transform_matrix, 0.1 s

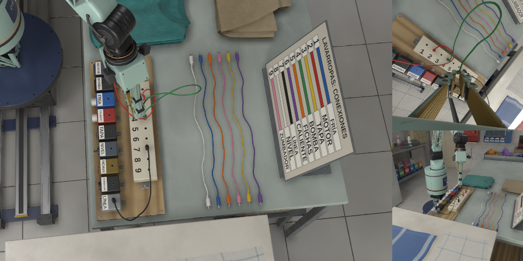R 593 -615 186, 9 -29 -95, 47 -84 29, 11. Base. Camera 644 -1233 1686, 7 33 -94, 99 -11 4
matrix: 0.880 0.467 0.085 0.593 0.470 -0.835 -0.285 -0.615 -0.062 0.291 -0.955 0.186; gripper: 0.011
base: 0.000 0.000 0.000

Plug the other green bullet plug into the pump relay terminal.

matrix: 0.924 0.351 0.148 0.572 0.375 -0.907 -0.190 -0.586 0.068 0.232 -0.970 0.189; gripper: 0.000
